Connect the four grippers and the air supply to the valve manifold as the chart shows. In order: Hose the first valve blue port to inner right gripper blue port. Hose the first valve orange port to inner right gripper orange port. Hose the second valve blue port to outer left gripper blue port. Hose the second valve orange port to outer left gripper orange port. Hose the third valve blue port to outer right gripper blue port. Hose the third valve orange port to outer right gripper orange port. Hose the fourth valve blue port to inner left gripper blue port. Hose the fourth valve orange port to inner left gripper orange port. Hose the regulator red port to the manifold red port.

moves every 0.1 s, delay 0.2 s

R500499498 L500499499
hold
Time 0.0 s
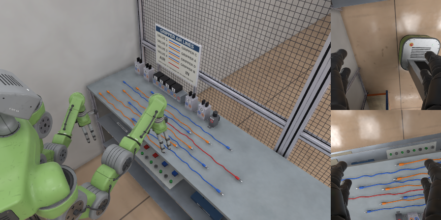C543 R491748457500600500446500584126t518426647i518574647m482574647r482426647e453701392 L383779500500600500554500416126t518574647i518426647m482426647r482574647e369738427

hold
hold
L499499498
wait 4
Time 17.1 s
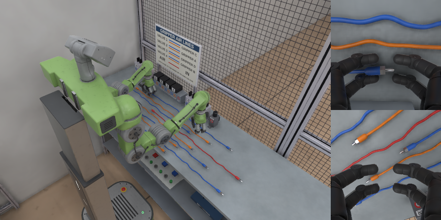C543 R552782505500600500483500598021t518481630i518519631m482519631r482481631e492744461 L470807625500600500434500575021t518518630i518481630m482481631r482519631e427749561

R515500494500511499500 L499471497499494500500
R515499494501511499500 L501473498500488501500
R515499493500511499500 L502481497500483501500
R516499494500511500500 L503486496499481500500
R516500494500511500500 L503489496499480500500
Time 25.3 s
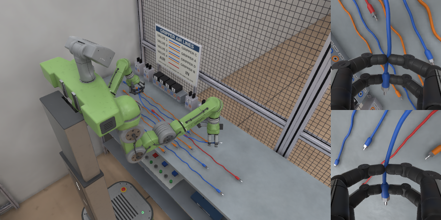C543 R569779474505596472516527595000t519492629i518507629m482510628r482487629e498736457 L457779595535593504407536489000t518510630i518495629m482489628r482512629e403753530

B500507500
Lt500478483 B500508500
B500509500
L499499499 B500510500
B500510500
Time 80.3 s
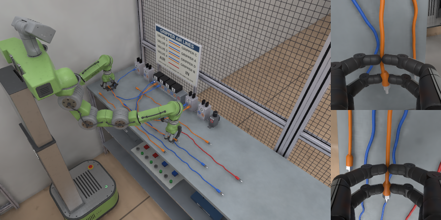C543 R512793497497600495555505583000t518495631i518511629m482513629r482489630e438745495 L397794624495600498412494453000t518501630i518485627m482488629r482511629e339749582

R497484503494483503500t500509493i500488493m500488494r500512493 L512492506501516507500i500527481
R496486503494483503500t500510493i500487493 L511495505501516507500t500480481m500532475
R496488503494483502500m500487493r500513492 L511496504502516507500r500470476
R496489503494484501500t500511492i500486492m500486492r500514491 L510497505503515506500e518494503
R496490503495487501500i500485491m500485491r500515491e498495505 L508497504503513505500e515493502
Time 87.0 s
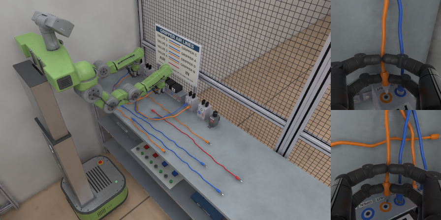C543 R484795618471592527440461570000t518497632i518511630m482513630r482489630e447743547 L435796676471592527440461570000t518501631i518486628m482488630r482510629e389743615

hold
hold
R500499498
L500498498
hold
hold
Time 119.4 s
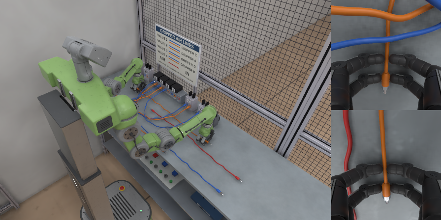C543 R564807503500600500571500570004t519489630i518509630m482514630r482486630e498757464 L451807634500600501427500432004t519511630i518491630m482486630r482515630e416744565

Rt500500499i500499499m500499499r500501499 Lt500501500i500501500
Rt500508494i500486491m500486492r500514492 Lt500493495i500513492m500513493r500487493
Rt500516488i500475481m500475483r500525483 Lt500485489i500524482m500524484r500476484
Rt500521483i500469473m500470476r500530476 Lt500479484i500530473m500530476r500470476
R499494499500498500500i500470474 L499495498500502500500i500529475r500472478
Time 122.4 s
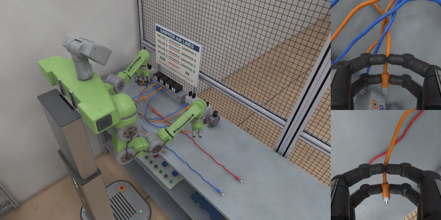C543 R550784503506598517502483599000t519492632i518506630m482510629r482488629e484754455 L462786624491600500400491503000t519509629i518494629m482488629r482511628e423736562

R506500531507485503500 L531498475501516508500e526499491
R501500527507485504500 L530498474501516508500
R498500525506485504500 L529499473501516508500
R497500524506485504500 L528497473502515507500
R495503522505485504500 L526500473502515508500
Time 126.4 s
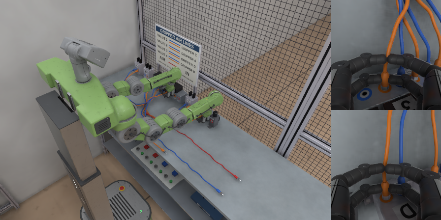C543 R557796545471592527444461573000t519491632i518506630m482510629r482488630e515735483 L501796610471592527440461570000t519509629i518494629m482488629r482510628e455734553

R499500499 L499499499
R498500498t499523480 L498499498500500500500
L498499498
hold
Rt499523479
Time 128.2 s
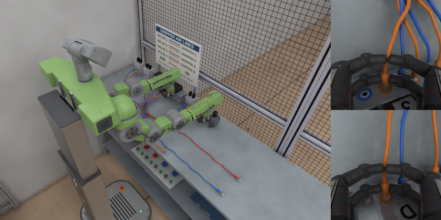C543 R557796545471592527444461573000t519490632i518506630m482511630r482487631e513738482 L501796610472592527440461570000t518510630i518494629m482488630r482511629e453736552

R506478472499511499500t500496500i500506501m500505500r500496500 L498478482499489499500t500504501i500494501r500505501
R509480459498514499500t500499500m500501500r500499500 L495480476499486498500t500501500i500499500m500499500r500501500
R512484451497515499500t500501500i500499500m500499500 L494484472498484497500t500499500i500501500
R514490448496516498500 L494489471497483497500r500499500
R516493448496516498500e499505487 L493493472497483497500t500499500e495495493
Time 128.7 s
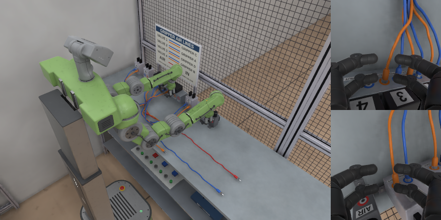C543 R561788535478593530455463582024t519480630i518520631m482520631r482481630e510742474 L501788603470593522429463560024t518520631i518480631m482480631r482520631e453732550

R517495449495515499500 L493496473498483497500
R517496449495515499500 L493498473498483496500
R516497448495516499500 L493499472498483496500e490501491
R516496447495516499500 L492500471498483496500
R516497447495515499500e502500490 L492501471498483496500e488504490
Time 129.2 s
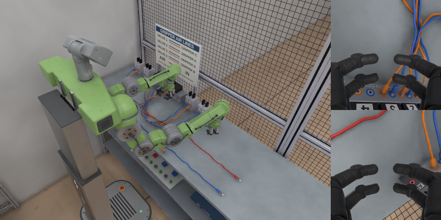C543 R570784507490595528480470593022t518481630i518519631m482519631r482481630e508746461 L498784588472595510412470536023t518519631i518481631m482481631r482519631e448729545

R516499448495515499500e503502491 L492503471498483496500e487506489
R517498449495516499500e504502491 L494504472499483496500e487507489
R517499449495516500500e504502491 L494504472499483496500e485506488
R517498448495516500500 L493504472499483496500
R517498448495516500500 L492504472500483496500
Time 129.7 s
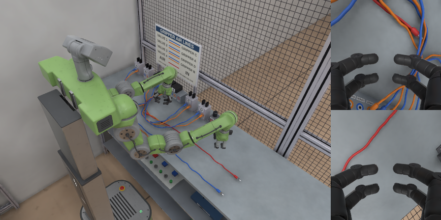C543 R579783479499598522508478597022t518481630i518519631m482519631r482481630e508747450 L495785573478598501403478508022t518519631i518481631m482481631r482519631e440732538

R516498449495515500500 L492505472501483496500e483510486
R516498450495515501500 L493505472501483496500e483512486
R516498449495516501500 L493505472500483496500
R517497449495516501500e512479482 L494503472501484496500e483514486
R517498449495516501500e512477482 L493504472501484496500e484517486
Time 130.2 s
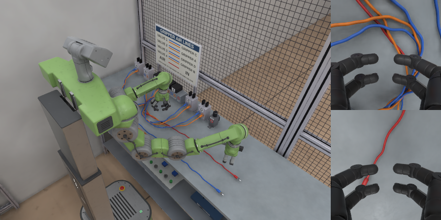C543 R589783451502599513536487592022t518481630i518519631m482519631r482481630e514745440 L492788557487599497404487477022t518519631i518481631m482481631r482519631e429737530

R517498450495516501500 L492505472501484496500
R516499450495515501500 L492505472502484497500
R516497452496514501500 L494503474502484497500
R514498457496513501500 L494504476502486497500
R511498466497511500500 L495503481502489498500
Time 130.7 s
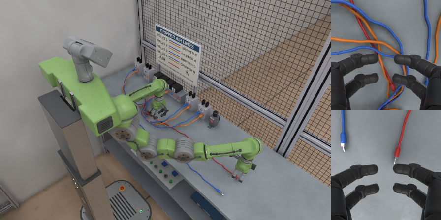C543 R599782423501600505562496579022t518481630i518519631m482519631r482481630e522736430 L489790542496600497414495449022t518519631i518481631m482481631r482519631e419743522

R508498475498508500500 L496502486501492499500
R504498487498504500500 L497501493500496499500
hold
hold
R498498501500500499500
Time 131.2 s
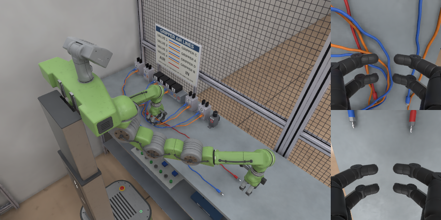C543 R604782406499600501574500567022t518481630i518519631m482519631r482481630e530728422 L488792533500600500425500434022t518519631i518481631m482481631r482519631e413746518

hold
hold
hold
R498499501
L499500501
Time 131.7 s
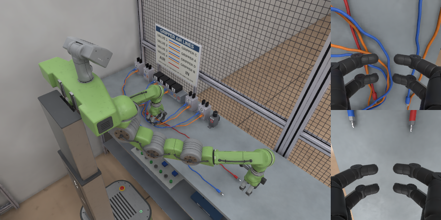C543 R604782406500600500574500567022t518481630i518519631m482519631r482481630e529729422 L488792533500600500425500434022t518519631i518481631m482481631r482519631e413746518

hold
hold
hold
B498503500
B493513500
B486527500
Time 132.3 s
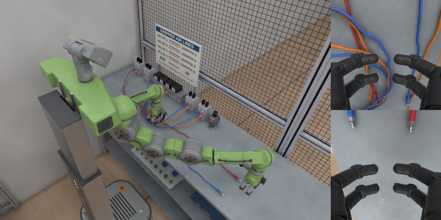C543 R604782407500600500574500567022t518481630i518519631m482519631r482481630e529729422 L488792533500600500425500434022t518519631i518481631m482481631r482519631e414746518

B479539500
B474547500
B473550500
B474548500
B478540500
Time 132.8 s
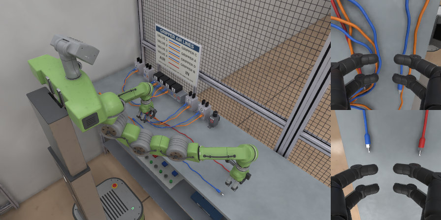C543 R585782414500600500574500567022t518481630i518519631m482519631r482481630e512729429 L468792541500600500425500434022t518519631i518481631m482481631r482519631e396747524

B484529499
B492515499
hold
hold
hold
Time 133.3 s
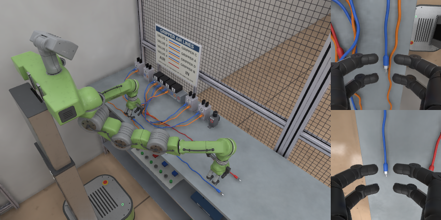C543 R567781420500600500574500567022t518481630i518519631m482519631r482481630e493729436 L451792547501600500425500434022t518519631i518481631m482481631r482519631e378747532

hold
hold
hold
hold
L500500500
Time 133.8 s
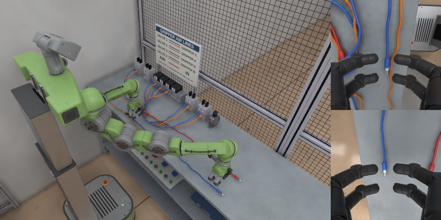C543 R568782420500600500575500567022t518481630i518519631m482519631r482481630e493729436 L452792547500600500425500434022t518519631i518481631m482481631r482519631e378746532

hold
hold
R498506500
R497518499
R497531498500499500500
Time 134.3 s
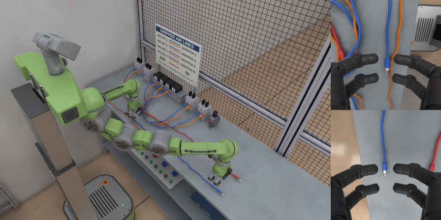C543 R569782420500600500575500567022t518481630i518519631m482519631r482481630e493729436 L452792547500600500425500434022t518519631i518481631m482481631r482519631e378746532

R498540498
R498540498
R498535499
R498525500
R498516501
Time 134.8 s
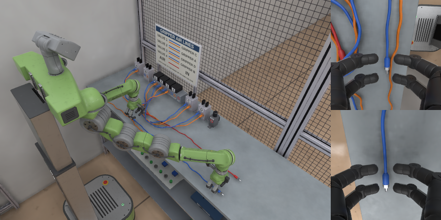C543 R568801419499600500574501567022t518481630i518519631m482519631r482481630e493736436 L452792547500600500425500434022t518519631i518481631m482481631r482519631e378746532

R498508501
hold
R497502500
hold
hold
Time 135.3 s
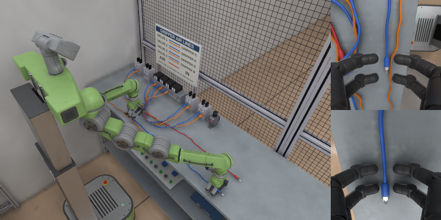C543 R568807419500600500574500567021t518481630i518518630m482519630r482481630e493738436 L452792547500600500425500434022t518519631i518481631m482481631r482519631e378746532

Rt500504500i500495500m500496500r500504500
hold
Rm500496500r500504500
Rt500503501i500496501m500496501r500504501
Ri500496501m500496501r500504501
Rt500503501i500496501m500496501r500504501
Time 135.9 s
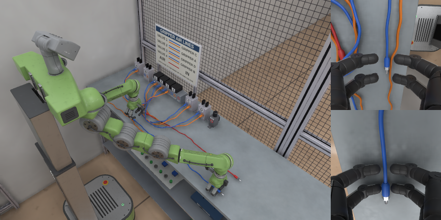C543 R568807419500600500574500567013t518485630i518514630m482515630r482485630e493738436 L452792547500600500425500434022t518519631i518481631m482481631r482519631e378746532

Rt500503500i500495500m500501500r500499500
Rt500504500i500495500
Rt500504500i500495500
Rt500504500i500495500
Rt500500499i500498499m500499499r500501499
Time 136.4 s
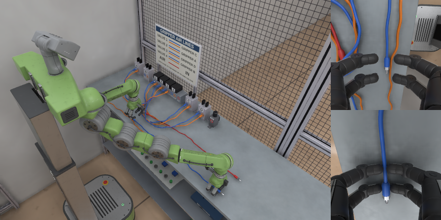C543 R568807419500600500574500567003t518489631i518509631m482514630r482485630e493738436 L452792547500600500425500434022t518519631i518481631m482481631r482519631e378746532

Rt500509494i500485490m500485492r500515492
Rt500517487i500475479m500474482r500526482
Rt500521483i500470473m500470476r500530476
R498494500t500520484i500470474m500472477r500529477 L497499496
R498482499t500519485i500470475m500472478 L494499490
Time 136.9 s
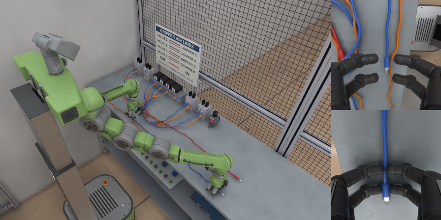C543 R568807419500600500574500567000t518491629i518507629m482511628r482488629e493738435 L452792547500600500425500434022t518519631i518481631m482481631r482519631e378746532

R497474491m500472479 L491500485500499500500e494507496
R492473479 L489500481e493510495
R490479474 L489499481500499500500e494508495
R491487476 L491499484e495504496
R493494484 L495500491e499502498
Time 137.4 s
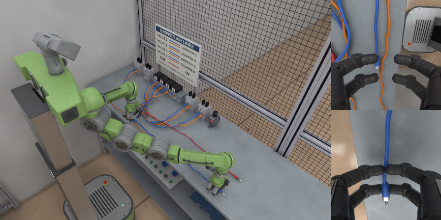C543 R567798413500600500574500567000t518492629i518507629m482510628r482488629e492737433 L449792540500600500426500433022t518519631i518481631m482481631r482519631e375749530

L498501496
L499500500
hold
hold
hold
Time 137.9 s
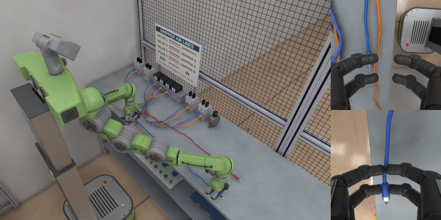C543 R565796408500600500574500567000t518492629i518507629m482510628r482488629e491735430 L447792537500600500426500433022t518519631i518481631m482481631r482519631e373751529

hold
L498500500
R498498500 L498500500
hold
hold
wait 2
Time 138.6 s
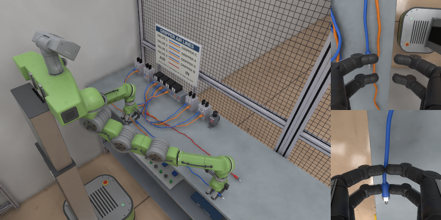C543 R565796408500600500574500567000t518492629i518507629m482510628r482488629e491735430 L447792537500600500426500433022t518519631i518481631m482481631r482519631e372751529

R498499500 B500499500
B500498500
B501496500
B501495500
B501494500
B502493500
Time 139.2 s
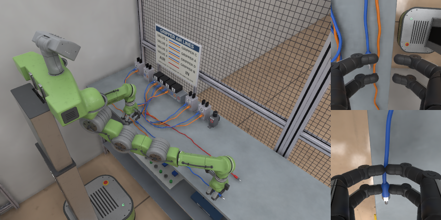C543 R565796407500600500574500567000t518492629i518507629m482510628r482488629e491735429 L448792536500600500426500433022t518519631i518481631m482481631r482519631e373751528

B502492500
B502492500
B502492500
B502491500
B502490500
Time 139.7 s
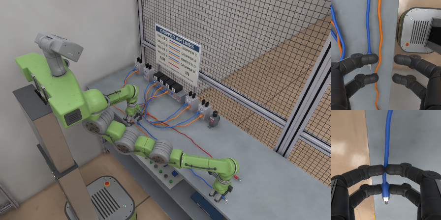C543 R569796404500600500574500567000t518492629i518507629m482510628r482488629e494735427 L451792533500600500426500433022t518519631i518481631m482481631r482519631e376751526

B502489500
B502489500
B502489500
B502490500
B502490500
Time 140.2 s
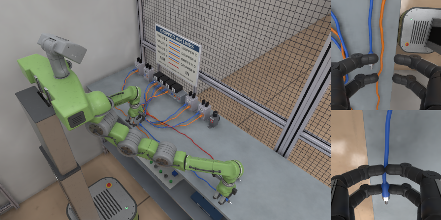C543 R573796401500600500574500567000t518492629i518507629m482510628r482488629e499735424 L455792530500600500426500433022t518519631i518481631m482481631r482519631e381751523

B502490500
B502491500
B502492500
B502492500
B502493500
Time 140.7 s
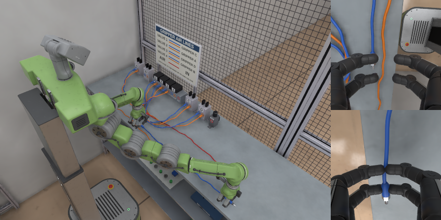C543 R577796398500600500574500567000t518492629i518506629m482510628r482488629e503735421 L460792527500600500426500433022t518519631i518481631m482481631r482519631e385751519

B501494500
B501495500
B501496500
B501497499
hold
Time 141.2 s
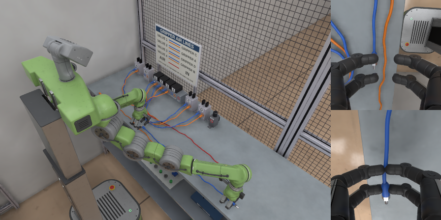C543 R580796396500600500574500567000t518492629i518506629m482510628r482488629e506735418 L462792525500600500426500433022t518519631i518481631m482481631r482519631e388751517

hold
B500499501
Rt501520485 B500498501
B500497500
B501496499
